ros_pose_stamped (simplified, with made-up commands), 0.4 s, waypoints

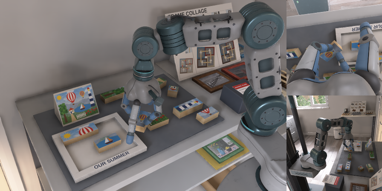R 433 260 93, -1 0 -100, 79 61 0, 19, tips 0 -18 157, 102 0 154, 0 20 158, -99 0 155. Camera -99 644 655, 66 -48 -58, -56 -83 5
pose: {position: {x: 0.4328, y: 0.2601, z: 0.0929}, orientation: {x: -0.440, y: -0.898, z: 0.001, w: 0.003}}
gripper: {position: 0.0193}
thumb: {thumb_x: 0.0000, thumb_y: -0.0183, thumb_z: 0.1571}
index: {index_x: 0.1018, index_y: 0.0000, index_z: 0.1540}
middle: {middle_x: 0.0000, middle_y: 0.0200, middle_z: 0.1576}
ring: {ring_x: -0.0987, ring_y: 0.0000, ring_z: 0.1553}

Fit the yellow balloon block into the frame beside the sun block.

pose: {position: {x: 0.4755, y: 0.3228, z: 0.0900}, orientation: {x: -0.139, y: -0.990, z: 0.000, w: 0.001}}
gripper: {position: 0.0045}
thumb: {thumb_x: 0.0000, thumb_y: -0.0056, thumb_z: 0.1510}
index: {index_x: 0.0974, index_y: 0.0000, index_z: 0.1556}
middle: {middle_x: 0.0000, middle_y: 0.0001, middle_z: 0.1472}
ring: {ring_x: -0.0976, ring_y: 0.0000, ring_z: 0.1560}
